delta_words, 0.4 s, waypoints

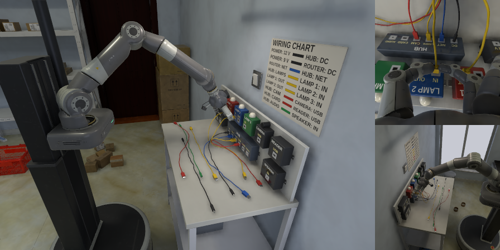R 234 495 1074, 53 85 6, -18 5 98, 8, tips 0 -19 159, 30 126 156, 0 12 161, -30 121 160. Camera 671, 0 45 89, 100 1 0

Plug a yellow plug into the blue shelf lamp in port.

R right 3 down 1 tipaway 2 tipright 12 close 8t500508496i500500500m500486492r500500500
